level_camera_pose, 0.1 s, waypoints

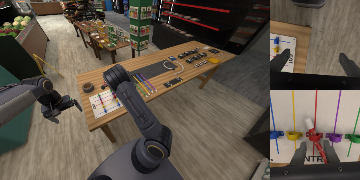R -175 642 530, 0 100 0, -62 0 78, 38. L -366 465 237, 0 100 0, -81 0 -59, 110. Camera 1478, 0 74 68, 100 0 0
R456661382500600500438500578038 L408616309500600500419500441110

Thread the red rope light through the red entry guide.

R452657379500600500446500584045
